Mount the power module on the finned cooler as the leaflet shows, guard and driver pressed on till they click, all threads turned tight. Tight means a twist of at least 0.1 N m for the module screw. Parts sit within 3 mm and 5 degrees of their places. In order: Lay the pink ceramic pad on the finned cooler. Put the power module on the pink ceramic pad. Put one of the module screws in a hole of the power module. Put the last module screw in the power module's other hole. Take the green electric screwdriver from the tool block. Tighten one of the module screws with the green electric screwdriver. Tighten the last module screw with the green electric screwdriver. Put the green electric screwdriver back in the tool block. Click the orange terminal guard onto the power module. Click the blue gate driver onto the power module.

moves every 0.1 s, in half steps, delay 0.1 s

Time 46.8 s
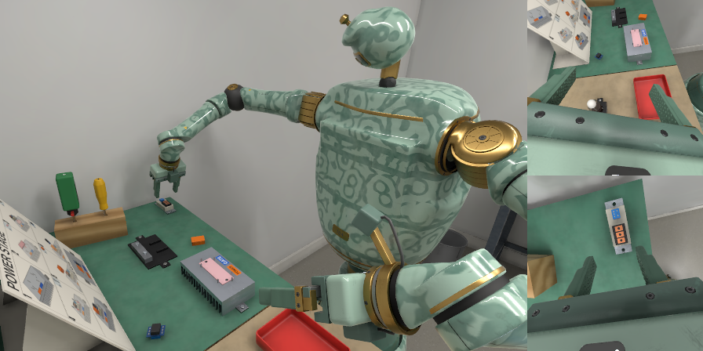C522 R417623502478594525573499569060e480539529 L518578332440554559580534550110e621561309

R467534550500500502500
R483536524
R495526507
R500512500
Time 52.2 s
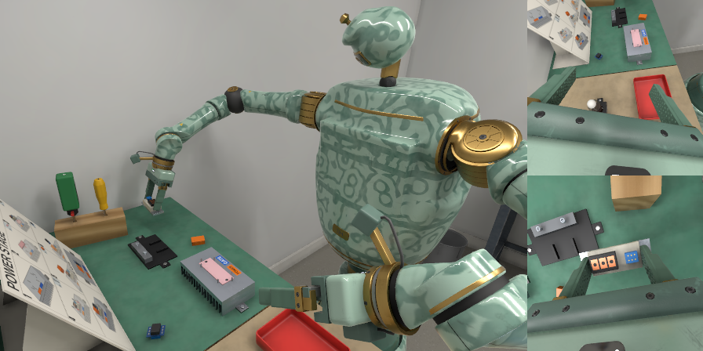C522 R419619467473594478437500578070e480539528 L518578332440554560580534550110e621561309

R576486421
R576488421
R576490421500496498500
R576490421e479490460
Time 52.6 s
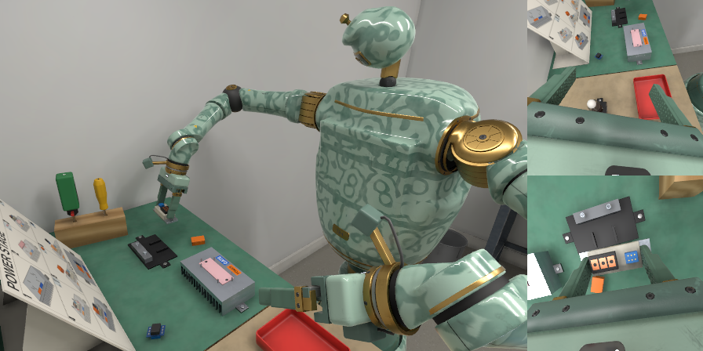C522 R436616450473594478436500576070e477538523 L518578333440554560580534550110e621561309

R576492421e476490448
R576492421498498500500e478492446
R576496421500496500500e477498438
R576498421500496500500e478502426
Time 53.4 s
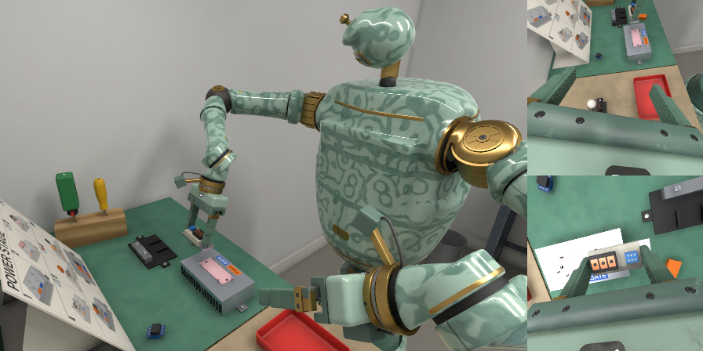C522 R467616416474594477432500573070e468537493 L518578332440554560580534550110e621561309

R556528443
R534532466
R513530487
R502518500
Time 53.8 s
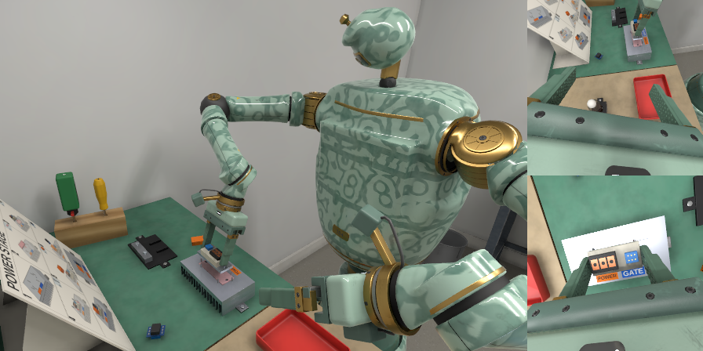C522 R477622406474594477432500573070e468543482 L518578332440554560580534550110e621561309

hold
hold
hold
R500502502
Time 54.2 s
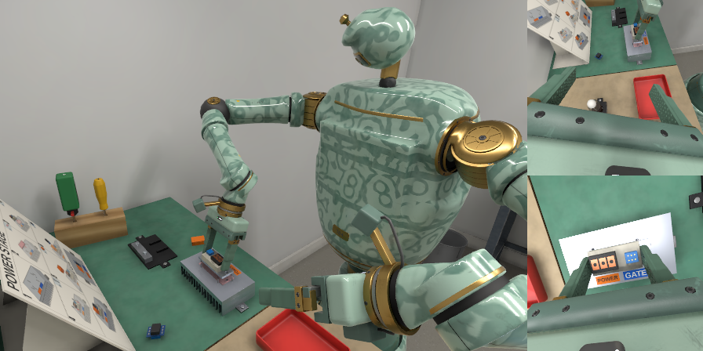C522 R477623406474594476432500573070e468543482 L518578332440554560580534550110e621561309

R502508504
R502512504
R502514502
R500514500
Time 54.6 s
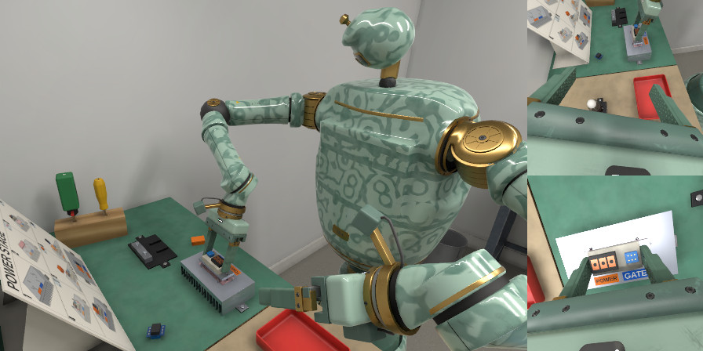C522 R477626407474594476432500573070e469545482 L518578332440554560580534550110e621561309

R500512500
hold
hold
hold
R500500500500500500510
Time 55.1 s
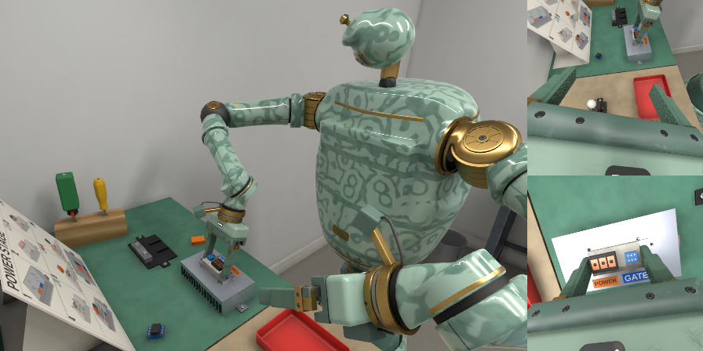C522 R477628407475594476432500573070e469546481 L518578332440554560580534550110e621561309

hold
hold
hold
R502492502
R502476502
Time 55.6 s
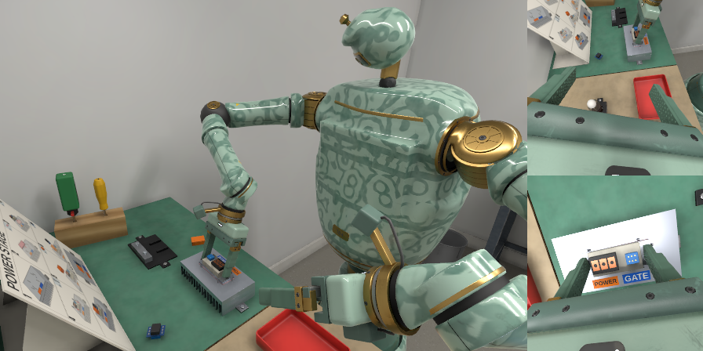C522 R477628407475594476432500573080e469546482 L518578332440554560580534550110e621561309

R500460500
R500450500
R500452502e499464508
R500462502
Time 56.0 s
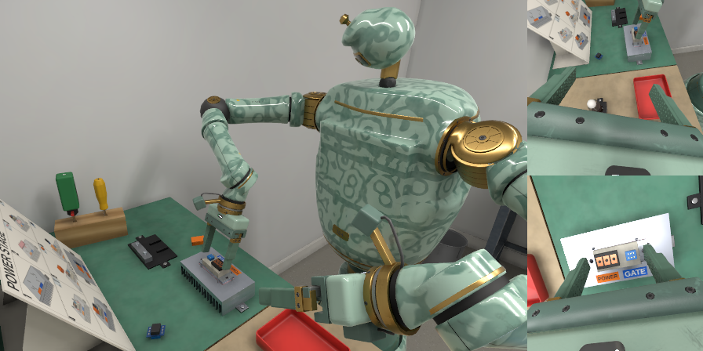C522 R477619407475594476432500573080e468540483 L518578332440554560580534550110e621561309

R500474500
hold
hold
hold
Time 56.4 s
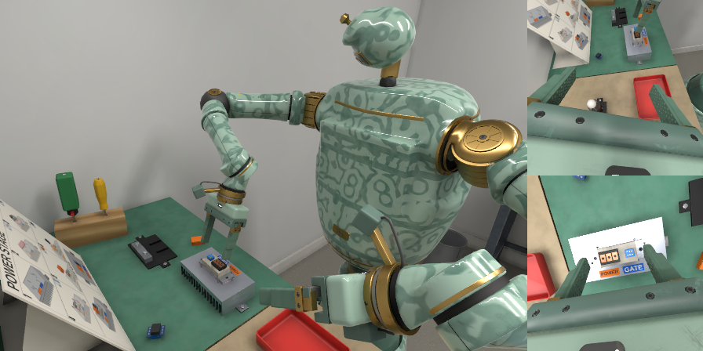C522 R477615407475594476432500573080e468538483 L518578332440554560580534550110e621561309

hold
B500499500
B500494505
B501483513
B502471522
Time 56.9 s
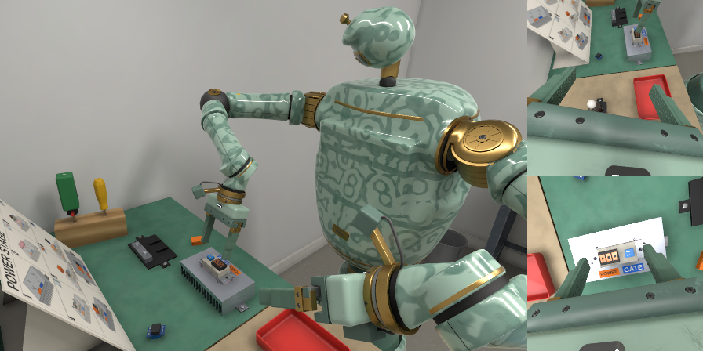C522 R477615407475594476431500573080e466538484 L518578333440554559580534550110e622561312

B502460530
B503451537
B504444543
B504442545
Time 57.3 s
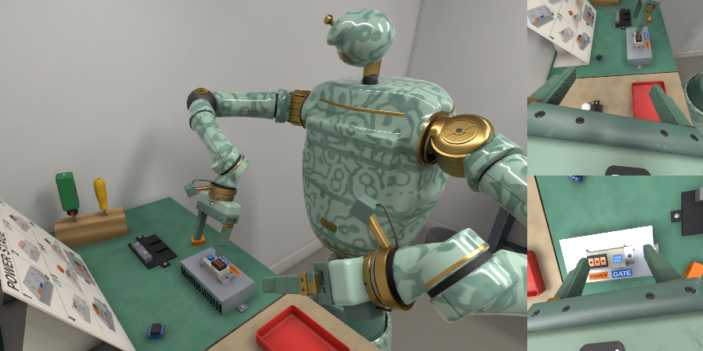C522 R470615411477594474425500566080e451538486 L518578341434554553574534558110e624561332

B504441545
B504443544
R502498500 B503447541
B503455535
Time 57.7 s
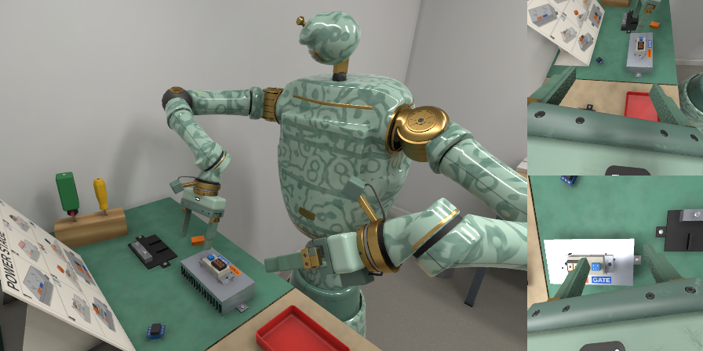C522 R461615415481594471416500555080e432538487 L518578353428554544566534567110e623561357

B502464528
B501475519
B500486510
hold
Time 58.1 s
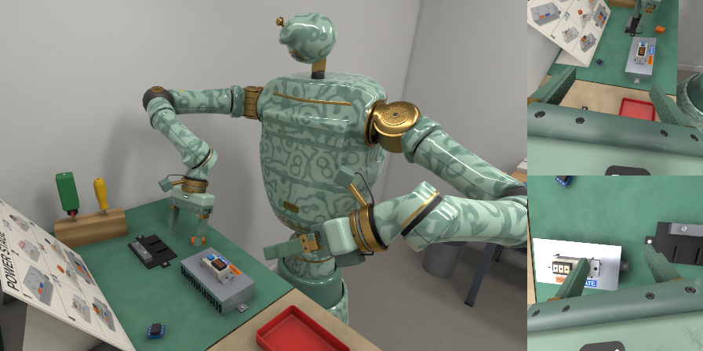C522 R455615417483594470413500549080e423538487 L516578359425554538561534572110e622561369

hold
hold
hold
hold
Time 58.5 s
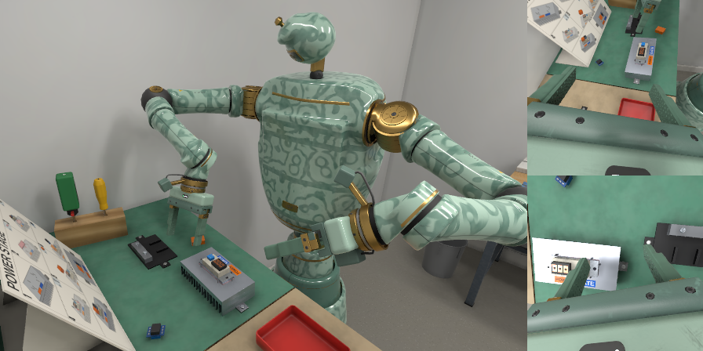C522 R455615417483594470413500549080e423538487 L517578359425554538561534572110e622561369

hold
hold
R485498505502494500460
R467496513504486499460
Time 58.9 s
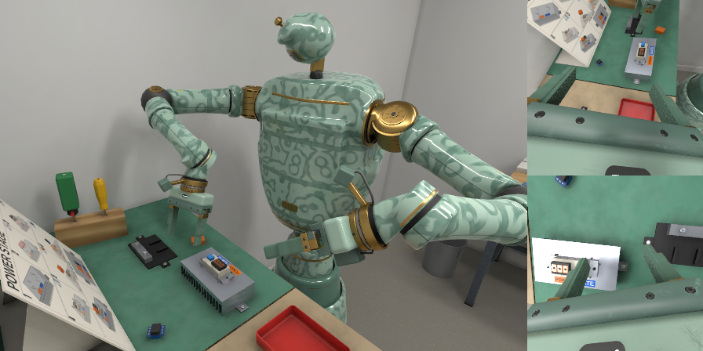C522 R455615417483594470412500548080e422537488 L517578359425554538561534572110e622561369

R451496518509466496460
R444498523513446495488
R440498524517434495500
R437500526519430498500
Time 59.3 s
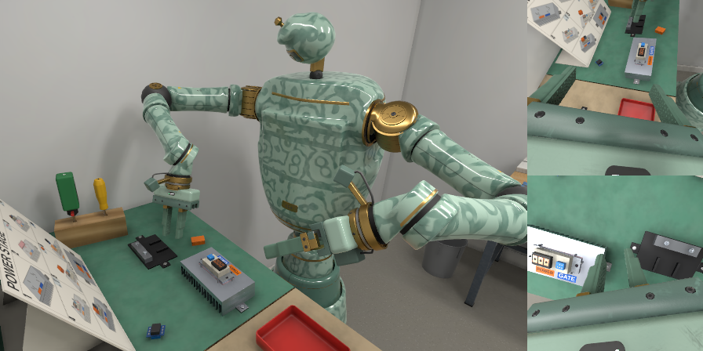C522 R444614421494596474402500520028e420535498 L517578359425554538561534572110e622561369

R439506526518430500500
R439514526520430504500
R444526525519432506500
R453540521517432508500
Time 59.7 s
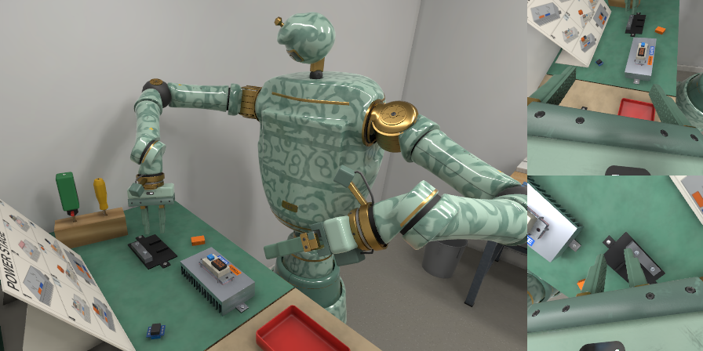C522 R431616426503599488405500470028e420533498 L516578359425554538561534572110e622561369

R466554517514438509500
R477560512512448509500
R489552506507468506500
R498538502503486505500
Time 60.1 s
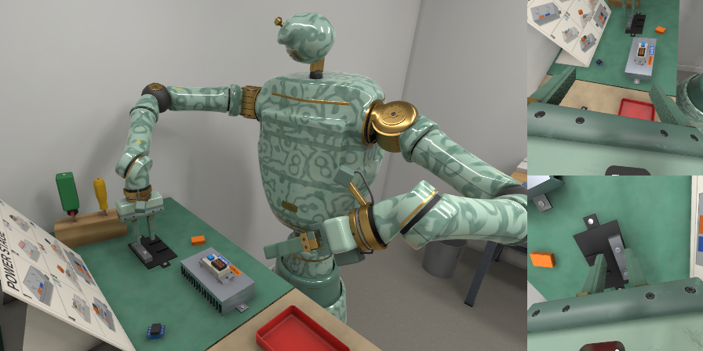C522 R424628429501600500425501434028e421538492 L517578359425554538561534572110e622561369

R500520500
hold
hold
hold
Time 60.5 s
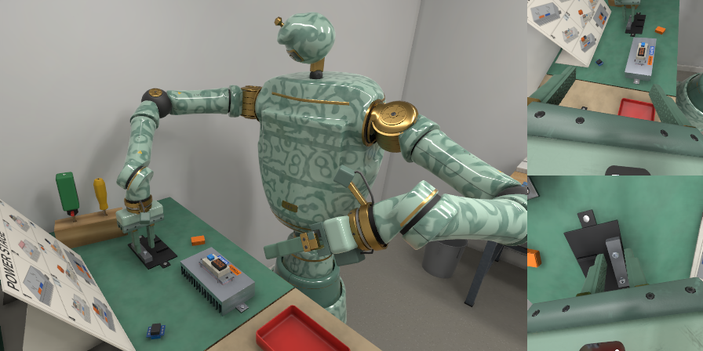C522 R424632429500600500427500432028e421539491 L517578359425554538561534572110e622561369

R499508504
R499516506
R499518506500502500500
R500516502
R500510500
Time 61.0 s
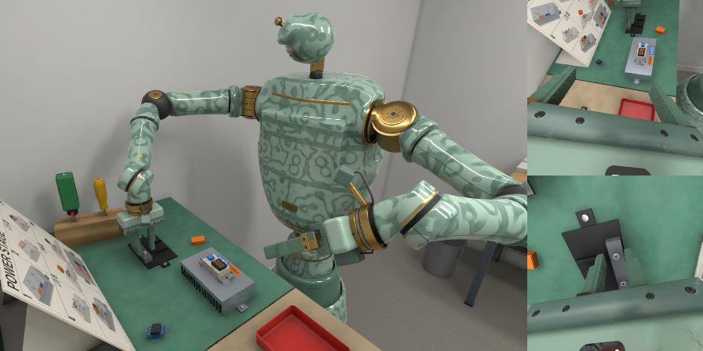C522 R424635430500600500426500432028e421542491 L516578359425554538561534572110e622561369

hold
hold
hold
R500498500500500500479
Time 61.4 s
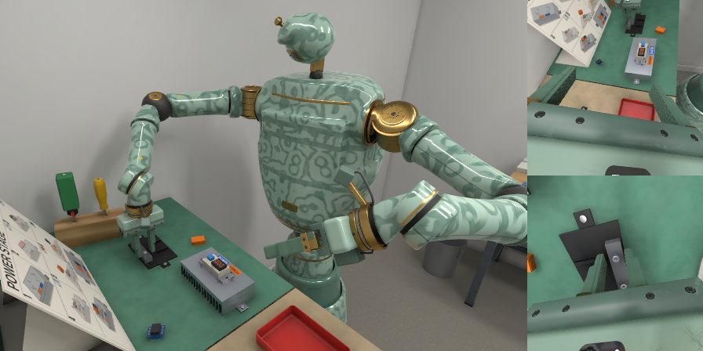C522 R424636430500600500426500432028e421542491 L517578359425554538561534572110e622561369

hold
hold
hold
R502494502
R502482502
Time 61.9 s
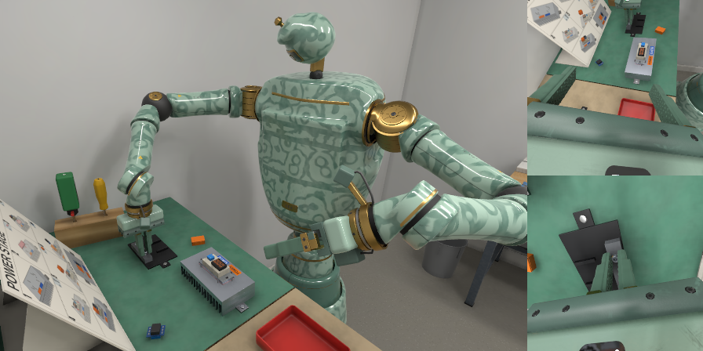C522 R424636430500600500426500432010e421542491 L517578359425554538561534572110e622561369

R500472500
R500466500
R509456496
R525444489
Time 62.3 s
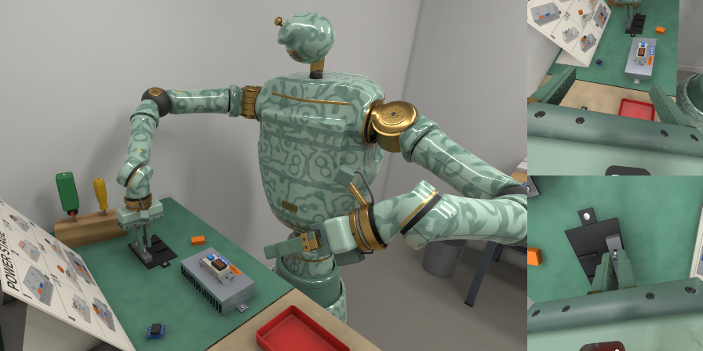C522 R424629430500600500426500432010e421537492 L516578359425554538561534572110e622561369

R550438478e508460481
R573446464e516460462
R589458455e520476451
R596470452e527484440
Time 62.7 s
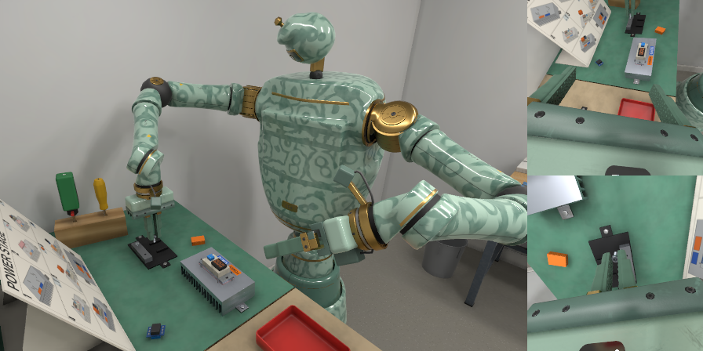C522 R438617423499600500426500432010e424530486 L517578359425554538561534572110e622561369

R598480453e532490435
R600484451
R600490451
R600494451
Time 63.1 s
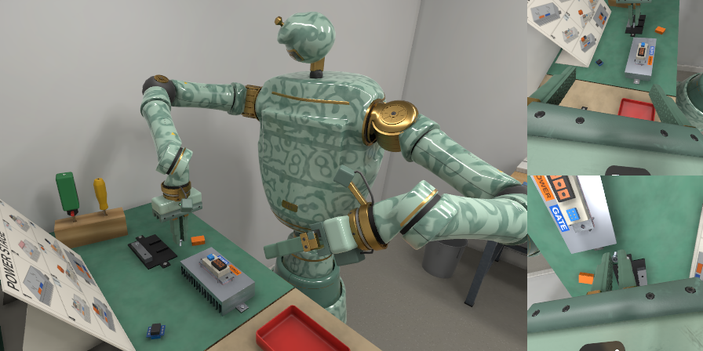C522 R459614412499600500426500432010e432529471 L517578359425554538561534572110e622561369

R598500451
R598504451
R591516456
R575534464
